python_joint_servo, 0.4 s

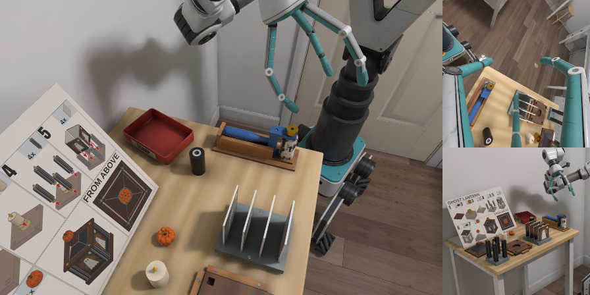R joints 68 27 -30 126 100 -101 64, 476 42 247, -7 65 -76, 91 35 21, 121, tips 0 -66 200, 58 34 200, -58 34 200. Torso joints 254. Base. Camera 934 174 598, -49 -41 -77, -64 77 0
arm.servo_j([1.191, 0.468, -0.516, 2.190, 1.740, -1.767, 1.125])
arm.gripper.move(0.121)
arm.move_thumb(0.000, -0.066, 0.200)
arm.move_index(0.058, 0.034, 0.200)
arm.move_middle(-0.058, 0.034, 0.200)
torso.move(0.254)
base.move(0.000, 0.000, 0.000)

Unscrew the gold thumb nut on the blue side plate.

arm.servo_j([1.544, 0.592, -1.009, 2.396, 1.592, -1.799, 1.309])
arm.gripper.move(0.086)
arm.move_thumb(0.000, -0.048, 0.200)
arm.move_index(0.042, 0.024, 0.200)
arm.move_middle(-0.042, 0.024, 0.200)
